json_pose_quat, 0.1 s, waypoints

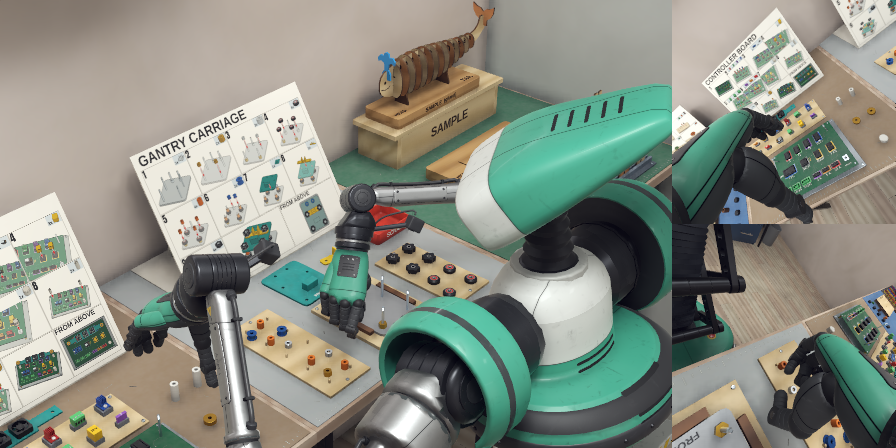R 429 -37 895, 0 -1 -100, -51 86 -1, 12, tips 18 28 106, 17 66 108, 6 43 74, -10 40 66, -21 39 59. L 363 380 1115, 0 0 -100, -100 0 0, 96, tips 15 12 123, 21 -106 124, 4 -106 125, -13 -107 122, -28 -104 102. Base. Camera -591 1088 2065, 58 -61 -53, -73 -68 -1
{"right": {"position": [0.429, -0.037, 0.895], "rotation": [0.002, 0.266, -0.964, 0.006], "gripper": 0.012, "thumb": [0.018, 0.028, 0.106], "index": [0.017, 0.066, 0.108], "middle": [0.006, 0.043, 0.074], "ring": [-0.010, 0.040, 0.066], "little": [-0.021, 0.039, 0.059]}, "left": {"position": [0.363, 0.380, 1.115], "rotation": [0.000, -0.707, 0.707, 0.000], "gripper": 0.096, "thumb": [0.015, 0.012, 0.123], "index": [0.021, -0.106, 0.124], "middle": [0.004, -0.106, 0.125], "ring": [-0.013, -0.107, 0.122], "little": [-0.028, -0.104, 0.102]}, "base": [0.000, 0.000, 0.000]}

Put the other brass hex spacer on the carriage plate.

{"right": {"position": [0.423, 0.027, 0.878], "rotation": [0.005, 0.265, -0.964, 0.002], "gripper": 0.011, "index": [0.017, 0.065, 0.108], "ring": [-0.010, 0.041, 0.066]}, "left": {"position": [0.363, 0.380, 1.116]}}
